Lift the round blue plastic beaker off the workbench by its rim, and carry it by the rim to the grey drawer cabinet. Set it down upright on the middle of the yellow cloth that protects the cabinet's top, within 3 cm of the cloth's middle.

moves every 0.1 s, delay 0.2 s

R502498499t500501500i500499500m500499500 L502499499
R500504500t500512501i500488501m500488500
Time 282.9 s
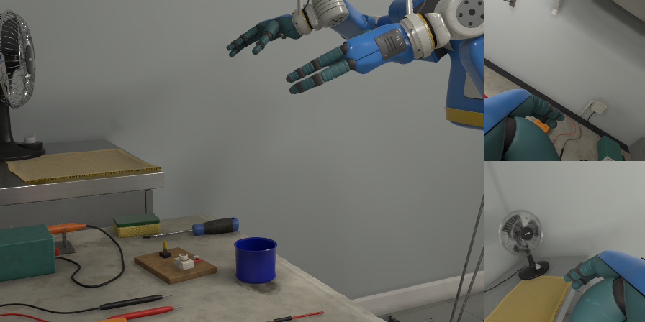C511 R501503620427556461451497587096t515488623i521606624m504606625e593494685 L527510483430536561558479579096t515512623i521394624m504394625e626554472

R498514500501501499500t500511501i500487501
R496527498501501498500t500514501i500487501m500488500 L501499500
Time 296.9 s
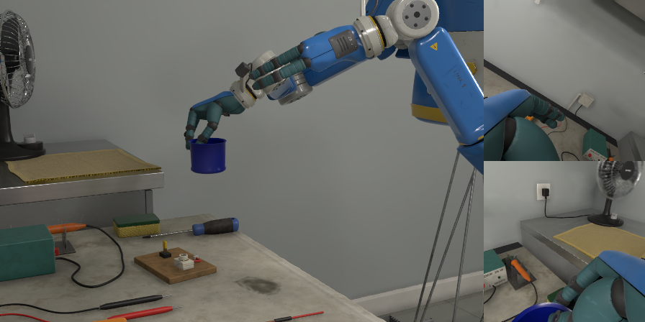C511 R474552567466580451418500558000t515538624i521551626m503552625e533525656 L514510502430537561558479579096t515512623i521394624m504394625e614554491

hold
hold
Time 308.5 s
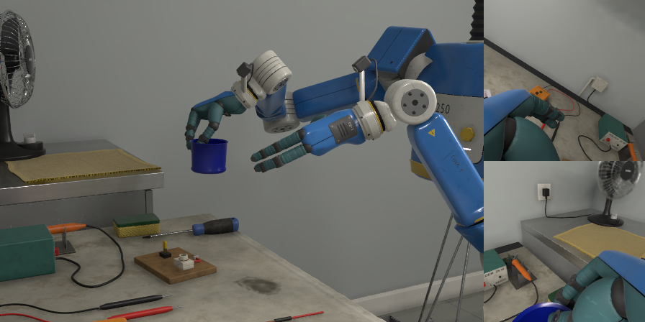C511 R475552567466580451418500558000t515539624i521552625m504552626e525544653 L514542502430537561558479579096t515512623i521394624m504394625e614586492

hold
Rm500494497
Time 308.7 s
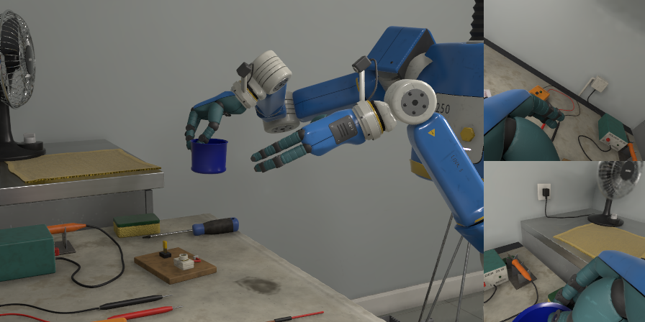C511 R475552567466580451418500558000t515539624i521552625m504552626e525544653 L514542502430537561558479579096t515512623i521394624m504394625e614586492

hold
hold
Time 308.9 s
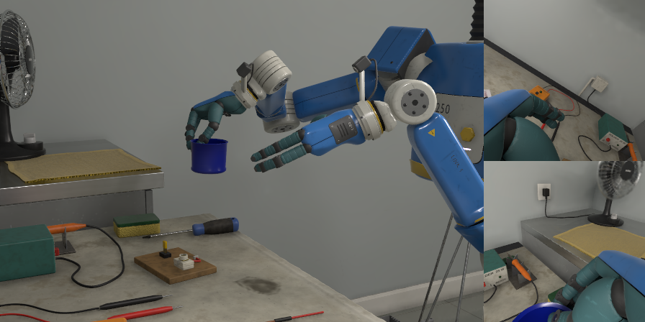C511 R475552567466580451418500558000t515539624i521552625m504552625e525544653 L514542502430537561558479579096t515512623i521394624m504394625e614586492

hold
hold
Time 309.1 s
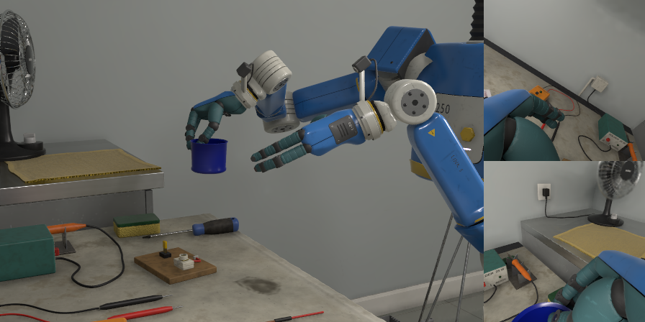C511 R475552567466580451418500558000t515539624i521552625m504552625e525544653 L514542502430537561558479579096t515512623i521394624m504394625e614586492

hold
hold
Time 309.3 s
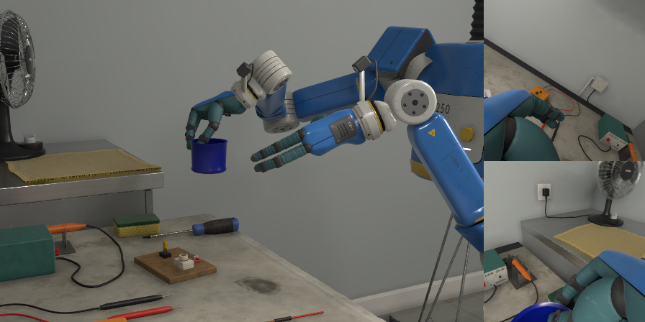C511 R475552567466580451418500558000t515539624i521552625m504552625e525544653 L514542502430537561558479579096t515512623i521394624m504394625e614586492

hold
hold
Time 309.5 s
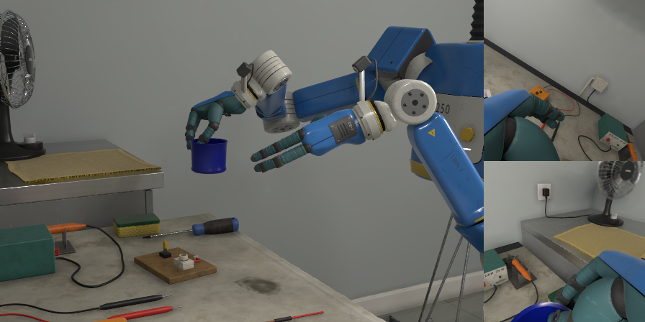C511 R475552567466580451418500558000t515539624i521552625m504552625e525544653 L514542502430537561558479579096t515512623i521394624m504394625e614586492

hold
hold
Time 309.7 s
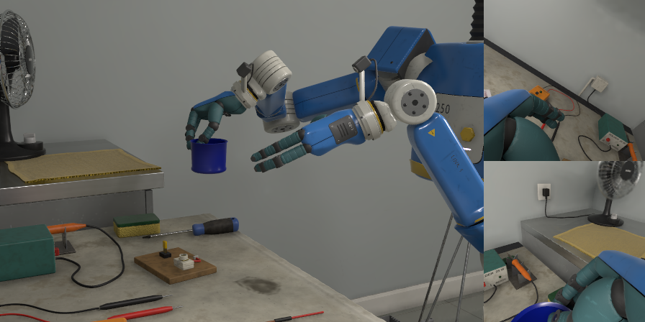C511 R475552567466580451418500558000t515539624i521552625m504552625e525544653 L514542502430537561558479579096t515512623i521394624m504394625e614586492

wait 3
R494496507500501500500
R486494515500502500500
R476492526500504501500
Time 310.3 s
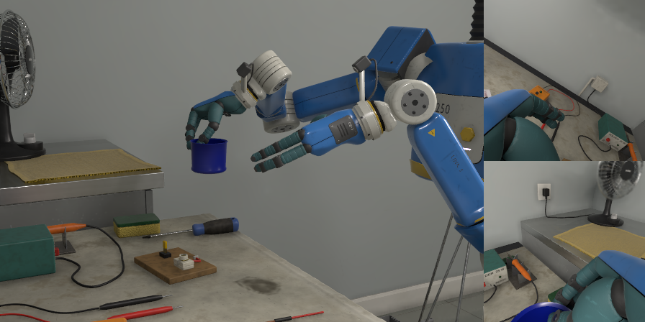C511 R474551567466580451418500558000t515539624i521552625m504552625e525543653 L514542502430537561558479579096t515512623i521394624m504394625e614586492

R469490533499505501500
R465490538499506501500e506489518
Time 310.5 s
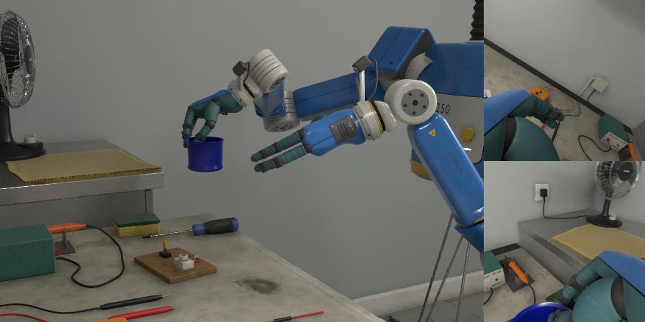C511 R470550571465580452419500559000t515539624i521552625m504552625e526542656 L514542502430537561558479579096t515512623i521394624m504394625e614586492

R464490539499507501500e505488516
R463491539500508501500e504491512
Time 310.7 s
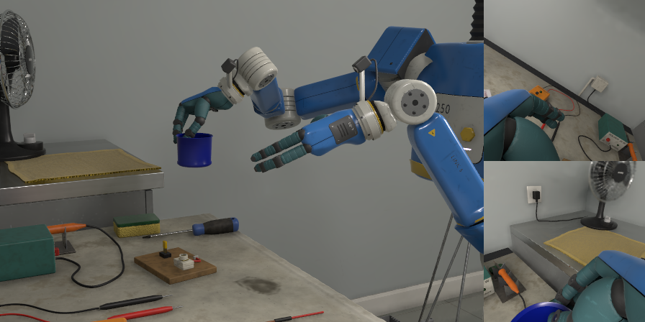C511 R463549579463580453422500562000t515539624i521552625m504552625e527540660 L514542502430537561558479579096t515512623i521394624m504394625e614586492

R462492539500508501500e503492509
R462492539499508501500
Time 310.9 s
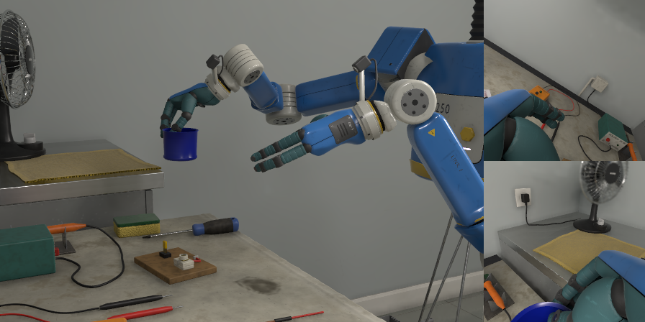C511 R453547589459579455426500567000t515539624i521552625m504552625e528538663 L514542502430537561558479579096t515512623i521394624m504394625e614586492

R463494539499509502500
R463495539500509502500
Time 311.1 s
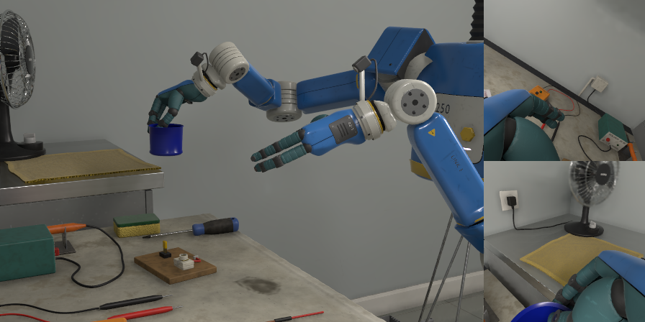C511 R445545597456579457430500571000t515539624i521552625m504552625e529536664 L514542502430537561558479579096t515512623i521394624m504394625e614586492

R463495539500509502500
R463497538499509501500
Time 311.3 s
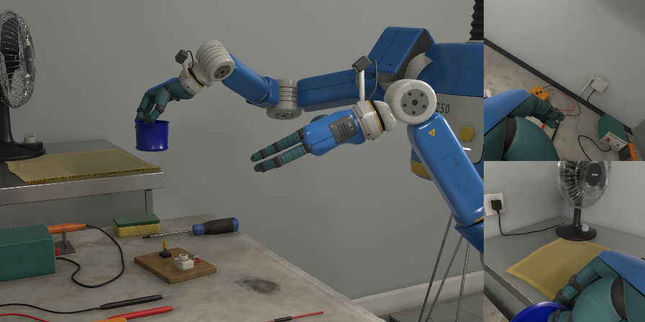C511 R437545605453578460435500576000t515539624i521552625m504552625e529536665 L514542502430537561558479579096t515512623i521394624m504394625e614586492

R463499537499509501500e494494492
R462500538500509502500e492493489
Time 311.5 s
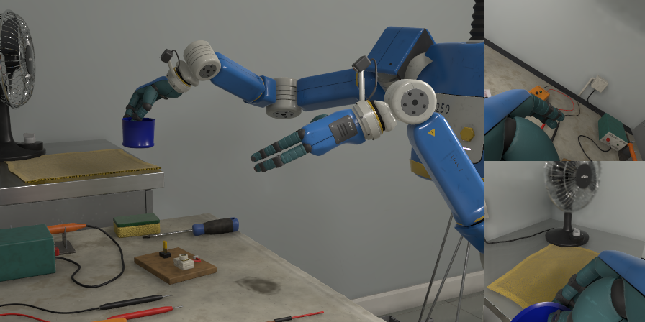C511 R430544611451578461438500579000t515539624i521552625m504552625e528535664 L514542502430537561558479579096t515512623i521394624m504394625e614586492

R463501539500509502500e491495486
R464505538500508501500e490496482
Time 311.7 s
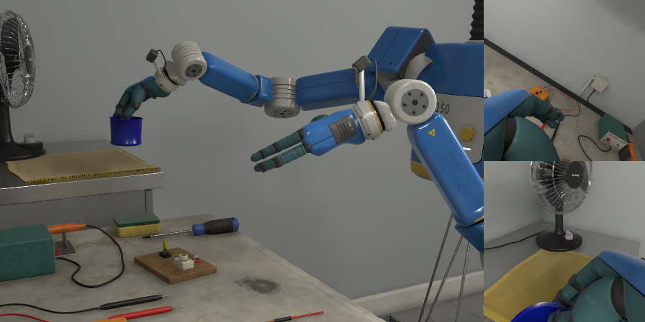C511 R422545619448578464443500582000t515539624i521552625m504552625e526533662 L514542502430537561558479579096t515512623i521394624m504394625e614586492

R463507537500508501500e488493477
R464510535500507502500
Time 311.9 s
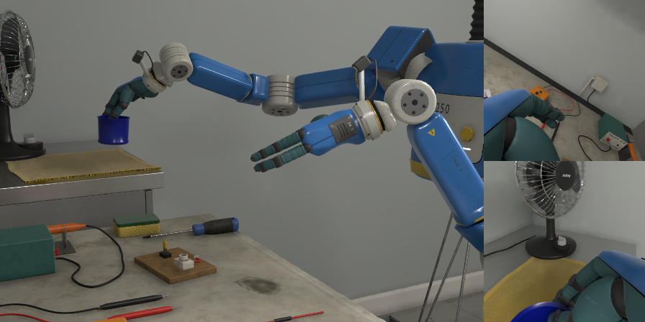C511 R412546630445577468450500586000t515539624i521552625m504552625e525532658 L514542502430537561558479579096t515512623i521394624m504394625e614586492

R466513534499507502500
R472516529500505501500
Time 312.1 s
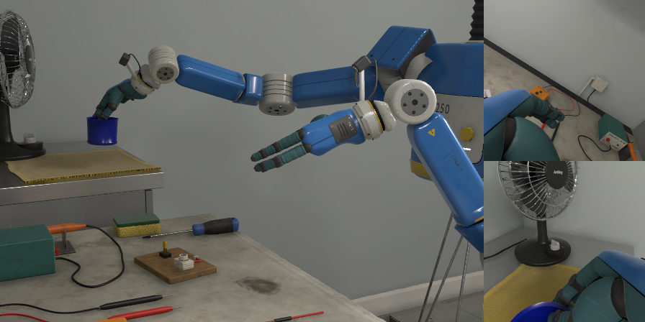C511 R406548636444577470453500588000t515539624i521552625m504552625e522531653 L514542502430537561558479579096t515512623i521394624m504394625e614586492

R478518522500504501500
R488519512
